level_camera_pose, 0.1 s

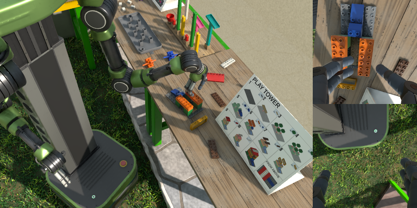R -485 1328 605, 0 100 0, 80 0 -60, 126, tips 0 -75 146, 12 74 147, -12 74 147. L 191 1076 935, -3 100 -3, 80 4 60, 41, tips 0 29 145, 12 -29 146, -12 -29 146. Base. Camera 1942, 0 79 62, 100 0 0
R379832401500600500580500440126t500500500i500500500m500500500 L548769484497600497580504560041t500500500i500500500m500500500 B500500500

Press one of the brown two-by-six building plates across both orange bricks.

Li500501500m500501500
